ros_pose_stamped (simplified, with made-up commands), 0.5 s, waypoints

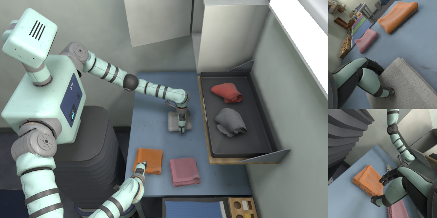R 340 -177 102, 4 20 -98, 18 96 21, 40, tips 13 13 104, 17 65 105, 4 66 105. L 533 137 19, -2 18 -98, -12 98 18, 44, tips 13 -11 105, 18 -67 105, 4 -67 105. Base. Camera 468 -588 1072, -2 63 -77, 100 1 -2
right_pose: {position: {x: 0.3404, y: -0.1770, z: 0.1018}, orientation: {x: 0.093, y: 0.990, z: 0.104, w: 0.012}}
right_gripper: {position: 0.0401}
right_thumb: {thumb_x: 0.0128, thumb_y: 0.0128, thumb_z: 0.1043}
right_index: {index_x: 0.0175, index_y: 0.0652, index_z: 0.1052}
right_middle: {middle_x: 0.0037, middle_y: 0.0659, middle_z: 0.1052}
left_pose: {position: {x: 0.5331, y: 0.1369, z: 0.0194}, orientation: {x: 0.062, y: -0.994, z: -0.091, w: 0.004}}
left_gripper: {position: 0.0438}
left_thumb: {thumb_x: 0.0127, thumb_y: -0.0110, thumb_z: 0.1049}
left_index: {index_x: 0.0177, index_y: -0.0674, index_z: 0.1052}
left_middle: {middle_x: 0.0038, middle_y: -0.0674, middle_z: 0.1051}
base: {forward: 0.0000, left: 0.0000, turn_left: 0.000}

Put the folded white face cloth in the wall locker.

right_pose: {position: {x: 0.3405, y: -0.1767, z: 0.1018}, orientation: {x: 0.092, y: 0.990, z: 0.103, w: 0.012}}
right_gripper: {position: 0.0400}
right_thumb: {thumb_x: 0.0127, thumb_y: 0.0129, thumb_z: 0.1043}
right_index: {index_x: 0.0176, index_y: 0.0654, index_z: 0.1049}
right_middle: {middle_x: 0.0039, middle_y: 0.0663, middle_z: 0.1051}
left_pose: {position: {x: 0.5320, y: 0.1426, z: 0.0181}, orientation: {x: 0.061, y: -0.992, z: -0.113, w: 0.006}}
left_gripper: {position: 0.0274}
left_thumb: {thumb_x: 0.0122, thumb_y: -0.0191, thumb_z: 0.1048}
left_index: {index_x: 0.0176, index_y: -0.0580, index_z: 0.1053}
left_middle: {middle_x: 0.0038, middle_y: -0.0580, middle_z: 0.1051}
